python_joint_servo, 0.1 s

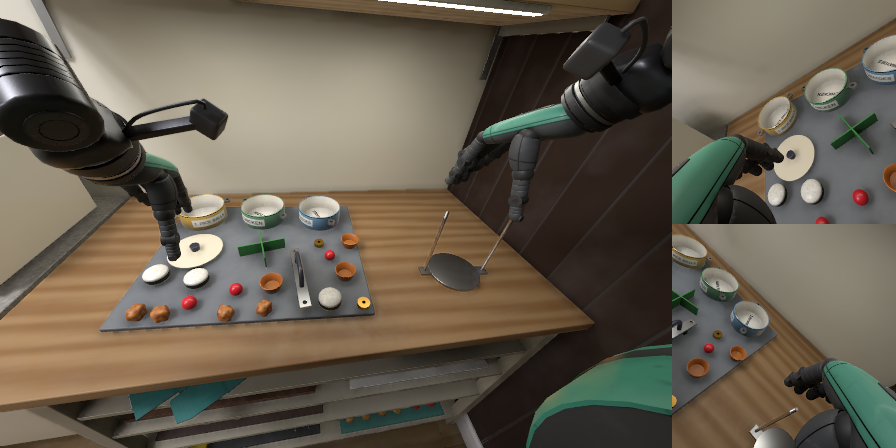R joints -27 78 78 128 93 -96 29, 363 -368 297, -2 5 -100, 100 -1 -2, 96, tips 15 -12 123, 21 106 124, 4 106 125, -13 107 122, -28 104 102. L joints 99 39 -70 115 63 -97 69, 499 74 234, 0 0 -100, -100 0 0, 96, tips 15 12 123, 21 -106 124, 4 -106 125, -13 -107 122, -28 -104 102. Torso joints 225. Base. Camera 150 -34 460, 74 -32 -59, -36 -93 5
right.servo_j([-0.477, 1.362, 1.359, 2.238, 1.615, -1.671, 0.509])
right.gripper.move(0.096)
right.move_thumb(0.015, -0.012, 0.123)
right.move_index(0.021, 0.106, 0.124)
right.move_middle(0.004, 0.106, 0.125)
right.move_ring(-0.013, 0.107, 0.122)
right.move_little(-0.028, 0.104, 0.102)
left.servo_j([1.722, 0.685, -1.223, 2.003, 1.095, -1.691, 1.202])
left.gripper.move(0.096)
left.move_thumb(0.015, 0.012, 0.123)
left.move_index(0.021, -0.106, 0.124)
left.move_middle(0.004, -0.106, 0.125)
left.move_ring(-0.013, -0.107, 0.122)
left.move_little(-0.028, -0.104, 0.102)
torso.move(0.225)
base.move(0.000, 0.000, 0.000)

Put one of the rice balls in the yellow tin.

right.servo_j([-0.338, 1.333, 1.164, 2.248, 1.576, -1.633, 0.505])
left.servo_j([1.721, 0.686, -1.223, 2.003, 1.095, -1.690, 1.202])
